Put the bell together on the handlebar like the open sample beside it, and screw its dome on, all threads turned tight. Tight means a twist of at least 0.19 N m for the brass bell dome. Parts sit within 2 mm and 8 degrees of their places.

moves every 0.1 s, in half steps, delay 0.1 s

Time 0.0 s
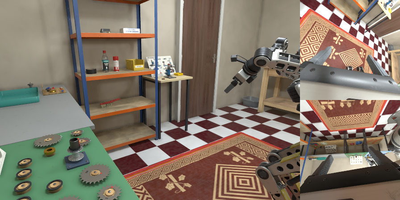C517 R699540586435568467556513418110e769556637 L602554482483567572574461554110e677536421

hold
R502504504 L499500502498498499500
R506512509 L495502504496494499495
R513524524500502497500 L488502506492490501500
R521540539501502496500 L484502508489484502496e500480510
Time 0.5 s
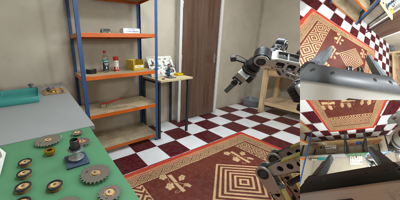C517 R699542587435568467555513418110e771558638 L601554483481569570573462557105e678535421

R531556553502502494500 L480502511486480502500e497484508
R537570565500504493500 L479504512484476501496e494486508
R541578570501504491500 L478504511484474501500e493486510
R545586571501504491500 L476502510485474504496e492484511
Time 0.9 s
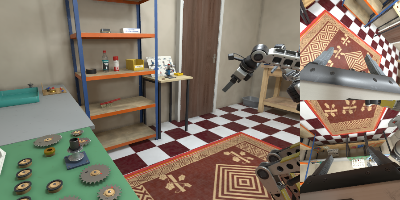C517 R706555600437571469554510416110e784567637 L596555485470576558563470572097e677531423

R550588567501504491500 L475502512487474505500e492484511
R556590564502506490500 L476504513487474505496e491482513
R557592557502506490500 L476502513487474508500e491482513
R559594551502504490500 L476502510489472509496e490482515
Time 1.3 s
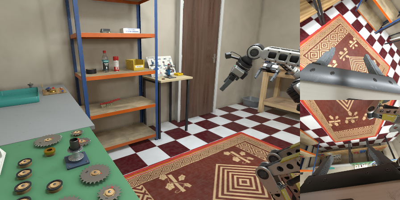C517 R718575614441576472551508415110e807574630 L591556488457580542548481586089e675528426

R562596544501504488500 L477502508489472509500e488480516
R567596537501506488500 L476500510490474510496e487480518
R570596529502506490500 L478500511492474511500e485482518
R572596523504506491500e535432444 L478500511492474511497e482482519
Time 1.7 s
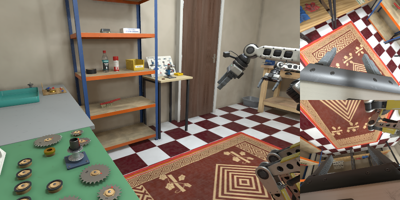C517 R732596624447580474549504413110e827560615 L586556490444579526530491595081e672523430

R575596516504506491500 L476500513494476513500e479486519
R576596507502506490500 L479500512494476513500e477490518
R577594498502506490500 L484500508495480511500e480492515
R577594491502506490500 L485498507496484509497e484494513
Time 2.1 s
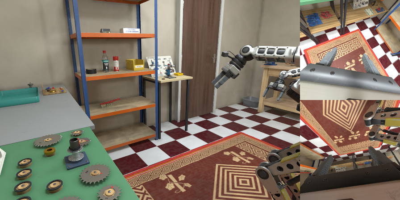C517 R748617626451584478545503411110e833547604 L581556492434574510513498599078e667520434

R579592482502506490500 L489498505499488509500e487498508
R580590476502506490500 L493500503e489506502
R580586470501506491500 L497500500499498502500e493506500
R579584465501504491500 L500500500499498502500e497502500
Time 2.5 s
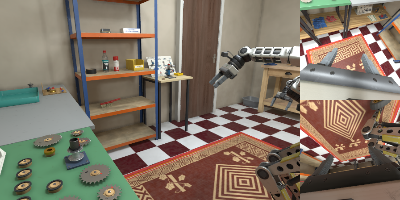C517 R765637622456588482541501409110e834543600 L579556493430571504506500600075e664520436

R580584459502504490500
R579582453502506490500 L500500500
R578580452503506492500
R578580452503506492500
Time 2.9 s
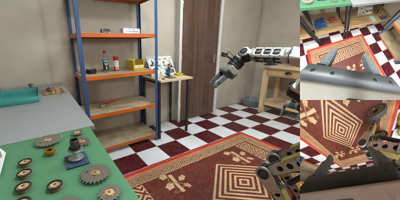C517 R782655612461591485537500407110e834543600 L579556493429571503505500600075e664520436

R575576452501504491500
R572572453501504491500
R563562459502504494500
R552550468502504494500
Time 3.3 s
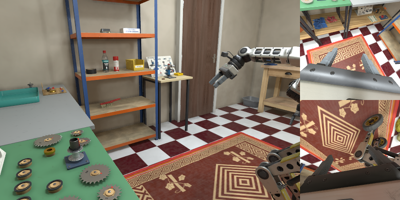C517 R798672602465593488534500406110e836551600 L579556493429571504505500600075e664520436

R536534476
R520520485
R510510492
R505504496
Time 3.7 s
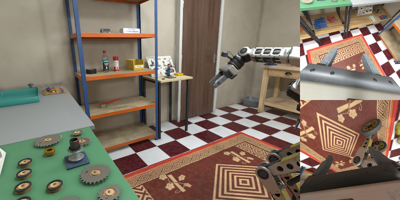C517 R805678598467594489533500406110e839557597 L579556493429571504505500600075e664520436

hold
hold
hold
B502500502
B509500508
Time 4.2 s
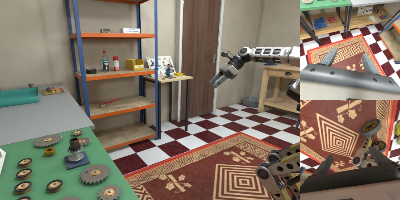C517 R805679598467594489533500406110e839557597 L579556493429571503505500600075e664520436

B518500516
B528501524
L498500499 B536501532
B543501539
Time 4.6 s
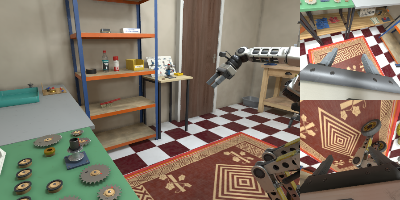C517 R794679608468594487538500408110e830557606 L575555491429570500499500600075e663520437

R499500502 B550502545
L500502500 B556503550
B561503554
B564503558
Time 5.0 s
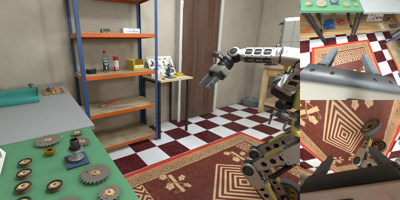C517 R763679630470594482551500414110e802557632 L563556482430571489485500599075e658520442

B567504560
B568504561
B569504562
B568504561
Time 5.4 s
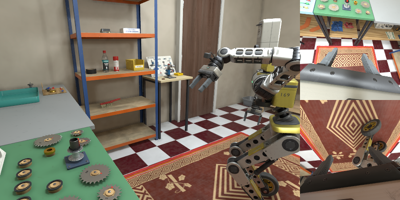C517 R720679652474594477566500425110e758557661 L550556470433571477467500595075e652520448

B565504559
B561503556
B557503552
B552502546
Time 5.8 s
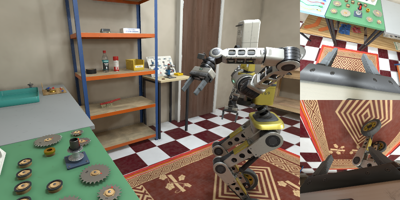C517 R675679665479594473578500438110e710557681 L541556456438571465451500587075e644520452

B546502541
B538501534
B530501527
L500498500 B521500519
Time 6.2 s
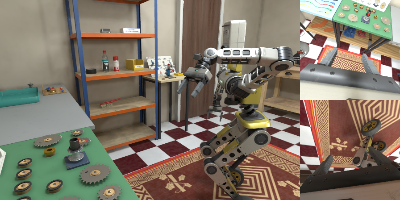C517 R644679669482594471585500447110e674557690 L535556446443571458441500581075e638520454

B513500512
R503500500
L502500501 B504500499
B508500497
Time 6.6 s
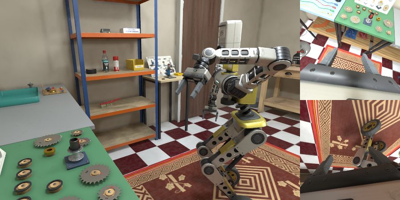C517 R637679670483594470587500450110e663557691 L534556443444571457439500579075e636520455

B514500496
B520500495
B525500494
L497500500 B530500492
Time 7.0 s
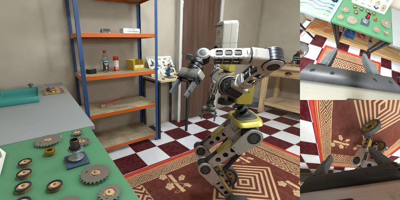C517 R632679671482594470586500449110e659557692 L526556445443570457440500580075e629520455

B535499491
B539499490
B543500489
B548500487
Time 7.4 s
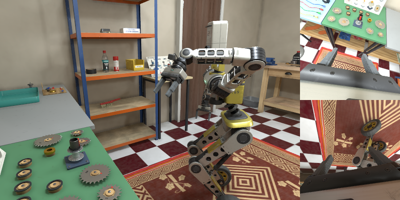C517 R619679673481594471584500446110e648557693 L506556451442570459442500582075e611520458

B552499486
B555499485
B559499484
B562499483
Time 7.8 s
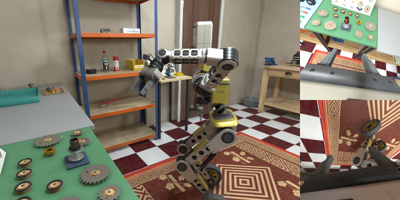C517 R601679677480594472582500443110e631557696 L478556460440570461446500584075e585520462

B565499483
B567499482
B569499481
B570499481
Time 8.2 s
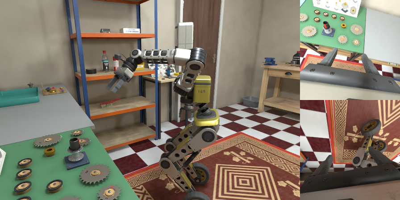C517 R578679683479594473579500438110e610557700 L444556473439571465450500587075e551520469

B572499481
B573499481
L499500502 B574498480
B574498480
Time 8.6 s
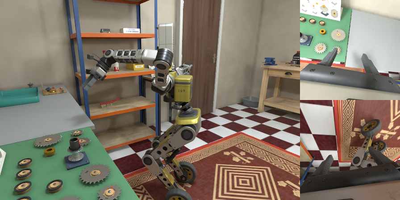C517 R553679691477594474575500434110e586557706 L407556489437571468456500590075e514520479

R500500500 B573499480
B573499480
B572499481
B570499481
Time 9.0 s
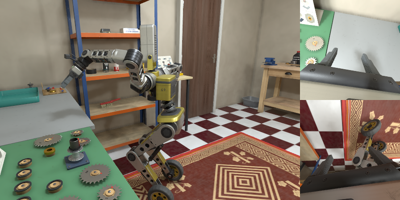C517 R529678700475594476571500429110e563557713 L371556508435571472461500592075e477520491

L501500498 B568499482
B567499482
B564499483
B561499483
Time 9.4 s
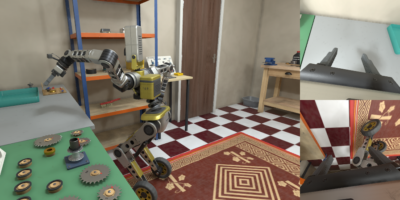C517 R507678711474594477567500425110e541557722 L339556527433571476466500594075e443520505

B558499484
B555499486
B551499487
B546499487
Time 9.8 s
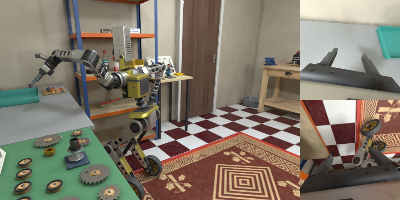C517 R489678720473594478563500422110e523557730 L312556545432571479471500596075e415520518

B542500488
B538500490
B534500491
B528500493
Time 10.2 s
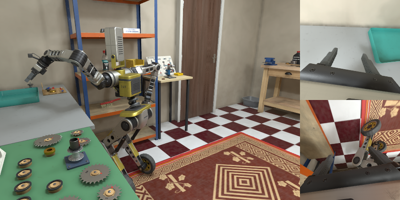C517 R477678727472594479560500420110e511557736 L294556558432571481474500597075e394520528

B523500494
B518500495
B513500496
B507500498
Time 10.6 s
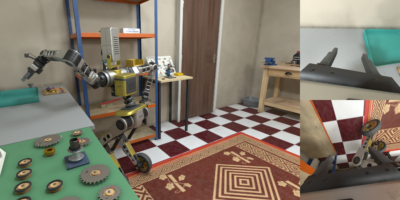C517 R470679731472594480559500419110e503557740 L284556566431571483476500597075e383520535

hold
hold
hold
hold
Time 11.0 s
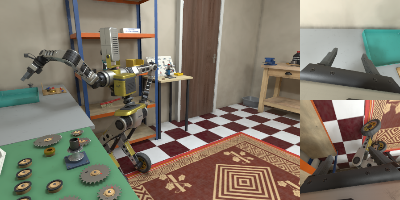C517 R470678732472594480559500419110e502557741 L284556566431571483476500597075e381520536

hold
B505500496
B516500488
B530499478
B542499468
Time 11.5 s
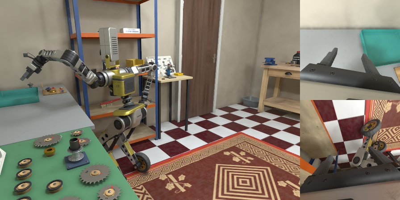C517 R468678733471594481557500418110e502557741 L278555572431570485478500598075e377520538

R500500500 L498502503 B552498461
L498500503 B558498456
L498500503 B561497454
B560497454
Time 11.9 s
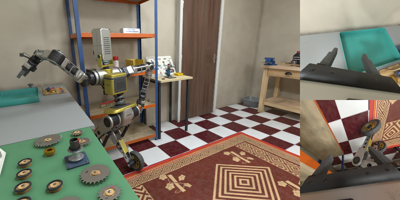C517 R460678741469594484546500411110e495557744 L252556605429571493491500600075e349520557

B555498457
B547499463
B536499472
B524499482
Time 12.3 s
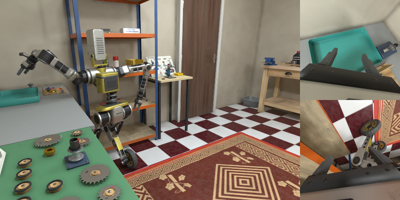C517 R454678749468594488535500406110e489557749 L230556640429571502503500600075e319520582

L503498495 B510500492
R500500500 B501500493
B498500483
L500500503 B499500469
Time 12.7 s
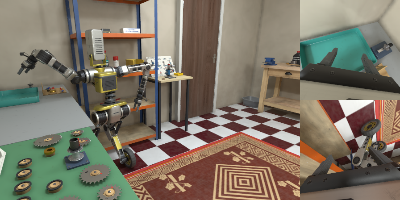C517 R454678750467594489532500405110e487557749 L227556648429571504506500600075e311520589

L499500504 B501500457
R501500498 B501500446
L499500502 B501500437
B500500431
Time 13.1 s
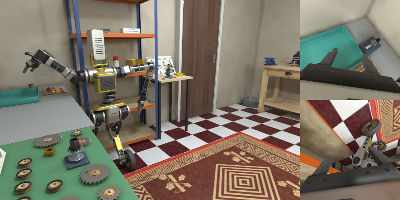C517 R465679740466594494518500402110e497557737 L226556672431571514520500598075e302520599

L500500503 B500500428
B500500426
B500500427
B500500430
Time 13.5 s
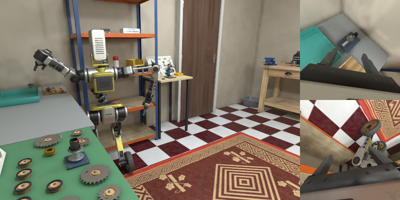C517 R479678721465594501496500400110e509557711 L230556708435571529541500591075e289520620

B500500437
B500500445
L498500499 B500500455
B500500467
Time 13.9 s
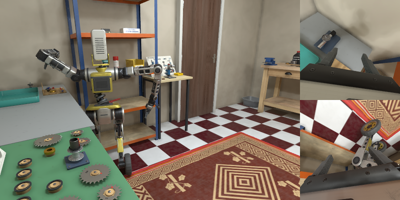C517 R487678704466594508478500403110e515557687 L240556736442571540557500582075e281520641

L500500497 B500500480
L500500497
R499500502 L500500497
L498500499
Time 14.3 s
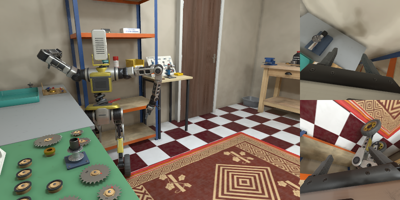C517 R488678699467594510473500404110e516557678 L244556743444571543562500579075e279520648

hold
hold
R500498500 L500498500
R500488500e500488500 L500488500e500488500
R500472500e500472500 L500472500e500470500
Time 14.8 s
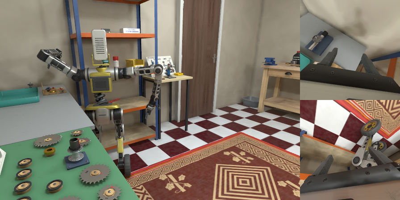C517 R488678699467594509473500404110e516557679 L243555743444571543562500579075e280520647

R500458500e500458500 L500458500e500458500
R500456500e500456500 L500456500e500456500
R500460500e500460500 L500460500e500458500
R500472500e502472501 L500472500e500470500
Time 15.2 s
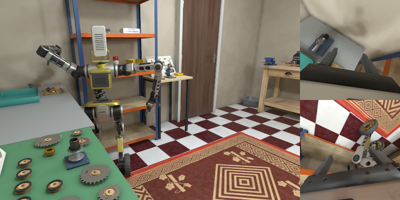C517 R488669699467594509473500404110e516549679 L243546743444571544562500579075e280512647

hold
hold
hold
hold
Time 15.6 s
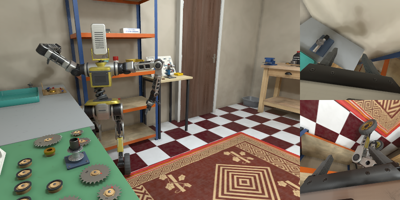C517 R488667699467594510473500404110e516545679 L243544743444571543562500579075e280508647

hold
L493504495500498500500
L482512490500496500500
L467524481500494497500
L452534471500490497500
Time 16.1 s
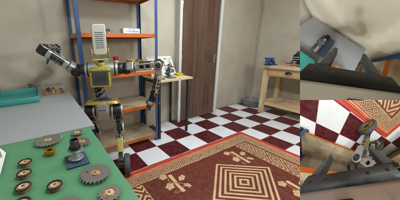C517 R488667699467594509473500404110e516545679 L242545742443571543560500580075e279509647

L438546463500486497500
L427552458498484496500
L419558452497484498500
L415560450498482499500
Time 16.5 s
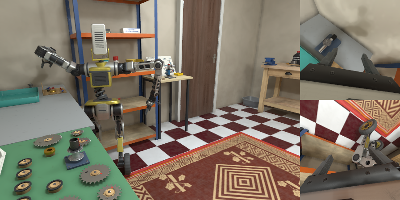C517 R488667699467594509473500404110e516545679 L229555735442573537553499585075e277513644

L415560450500482497500
L417560451498480499500
L422560455498482499500
L432558462498484499500
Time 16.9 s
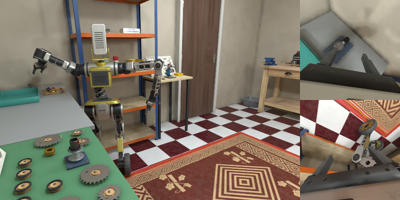C517 R488667699467594510473500404110e516545679 L210568724438574528541500591075e274518644

L444552473500486500500
L458544483499490502500
L477530491499494502500
L490518498
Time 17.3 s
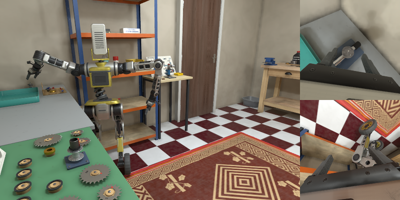C517 R488667699467594510473500404110e516545679 L197580718436574521531500595075e271522647

L494508501
L497504500
hold
hold
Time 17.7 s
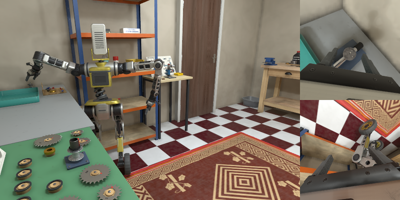C517 R488667699467594509473500404110e516545679 L196582717436574520530500595075e270523648

L495520504500500500494
L490540508500500500491
L487548508
L488540506
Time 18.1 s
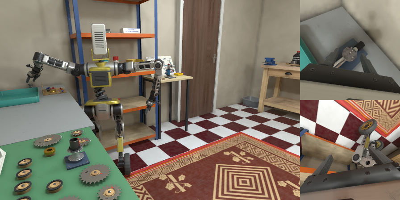C517 R488667699467594509473500404110e516545679 L194588718436574520530500595066e268525649

L489534505
L489526505
L493516503
hold
